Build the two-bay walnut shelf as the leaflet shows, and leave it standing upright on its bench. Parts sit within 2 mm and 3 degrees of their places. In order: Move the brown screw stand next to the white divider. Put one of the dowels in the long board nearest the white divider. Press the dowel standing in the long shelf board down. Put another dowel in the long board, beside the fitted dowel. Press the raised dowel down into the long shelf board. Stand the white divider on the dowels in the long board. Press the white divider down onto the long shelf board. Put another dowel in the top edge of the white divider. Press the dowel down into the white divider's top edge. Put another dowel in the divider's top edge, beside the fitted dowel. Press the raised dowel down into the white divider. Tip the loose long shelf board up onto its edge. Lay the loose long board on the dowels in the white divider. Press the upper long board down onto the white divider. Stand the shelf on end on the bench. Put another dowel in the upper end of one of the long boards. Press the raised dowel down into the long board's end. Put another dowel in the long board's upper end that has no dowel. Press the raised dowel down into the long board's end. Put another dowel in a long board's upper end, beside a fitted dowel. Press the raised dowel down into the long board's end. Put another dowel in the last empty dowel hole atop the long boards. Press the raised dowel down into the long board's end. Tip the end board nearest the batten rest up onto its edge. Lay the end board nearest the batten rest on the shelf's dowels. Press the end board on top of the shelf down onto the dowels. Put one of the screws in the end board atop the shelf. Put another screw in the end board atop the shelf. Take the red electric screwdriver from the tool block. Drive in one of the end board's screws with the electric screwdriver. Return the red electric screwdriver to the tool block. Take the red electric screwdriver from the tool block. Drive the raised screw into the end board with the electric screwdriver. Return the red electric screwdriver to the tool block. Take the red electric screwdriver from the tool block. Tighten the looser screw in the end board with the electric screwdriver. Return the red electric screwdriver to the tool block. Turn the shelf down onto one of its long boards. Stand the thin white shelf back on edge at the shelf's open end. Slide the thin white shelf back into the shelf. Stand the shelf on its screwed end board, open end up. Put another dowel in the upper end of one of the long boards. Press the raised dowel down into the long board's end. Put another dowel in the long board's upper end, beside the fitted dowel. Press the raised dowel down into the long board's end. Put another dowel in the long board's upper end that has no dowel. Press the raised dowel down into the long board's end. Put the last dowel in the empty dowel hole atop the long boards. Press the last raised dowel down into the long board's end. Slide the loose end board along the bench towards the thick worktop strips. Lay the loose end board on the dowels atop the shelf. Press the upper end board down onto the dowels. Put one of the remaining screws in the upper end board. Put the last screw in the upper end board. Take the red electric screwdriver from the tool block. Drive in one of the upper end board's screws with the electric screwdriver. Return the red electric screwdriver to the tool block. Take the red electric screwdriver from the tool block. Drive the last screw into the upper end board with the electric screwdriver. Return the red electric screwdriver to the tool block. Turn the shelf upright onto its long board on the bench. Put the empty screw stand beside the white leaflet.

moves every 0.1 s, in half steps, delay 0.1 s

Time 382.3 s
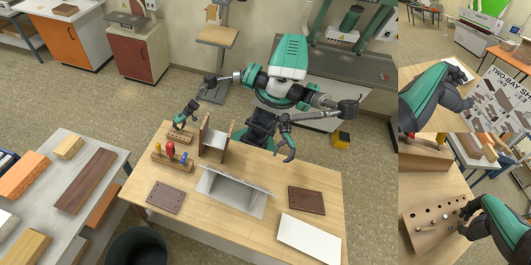C552 R477785474500600500404500474015t515532624i524562625m507561625r490540566l479539560e532747560 L619731386446558439430509571042t515482624i521425626m503425625r487424622l472422609e710692439

R500512500
hold
hold
hold
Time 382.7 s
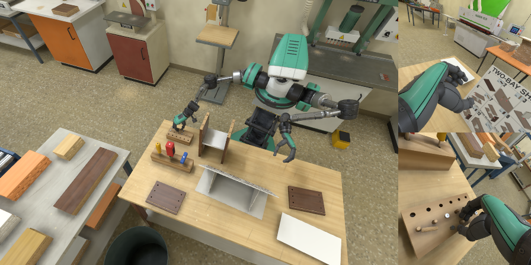C552 R477786474500600500404500474015t515532624i524562625m507561625r490540566l479539560e532748560 L620731386446558439430509571042t515482624i521425626m503425625r487424622l472422609e710692439

R500502500
R500500500t500502500i500499500m500499500r500500498l500500499
R500498500r500500497l500500498
Rt500503500l500500497
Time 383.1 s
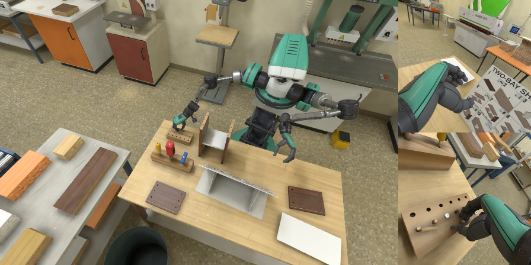C552 R477786474500600500404500474014t515532624i524561625m507561625r490540565l479539559e532747560 L620731386446558439430509571042t515482624i521425626m503425625r487424622l472422609e710692439

Ri500499500m500498500r500500497
Rl500501498
Rt500502500i500499500r499501498
Ri500499500m500499500
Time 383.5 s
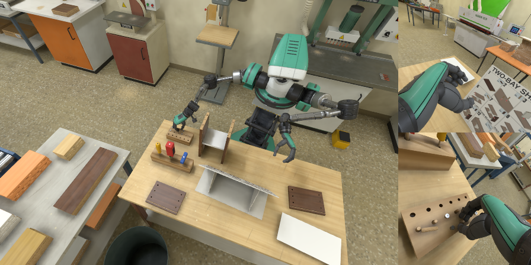C552 R477786474500600500404500474009t515535624i524560625m507559625r490541562l479540556e532747560 L620731386446558439430509571042t515482624i521425626m503425625r487424622l472422609e710692439

Rt500503500i500496500m500495500r500500504l500499504
Rt500503500
Rt500503500i500496500m500495500
Rt500503500i500496500m500495500
Rt500495500i500505500m500507500
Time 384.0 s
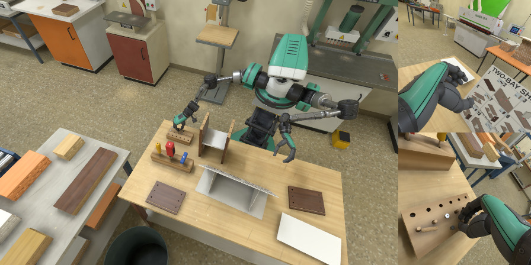C552 R477786474500600500404500474002t515538624i524556625m507554625r490540566l478539560e532747560 L620731386446558439430509571042t515482624i521425626m503425625r487424622l472422609e710692439

Rt499492500i500507500m500510500
Ri500507500m499511500
Rt500497500i500503500m500504500
hold
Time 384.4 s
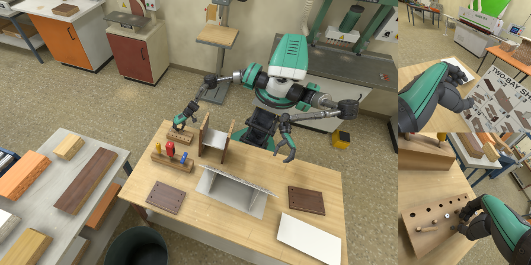C552 R477786474500600500404500474017t515531624i524562625m506563625r490541566l478539560e532747560 L620731386446558439430509571042t515482624i521425626m503425625r487424622l472422609e710692439

Ri500499500m500499500
Rm500499500
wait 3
R500498500t500502500i500497500m500497500
Rt500504500i500495500m500495500
Rt500504500i500495500m500495500
Rt500504500i500495500m500495500
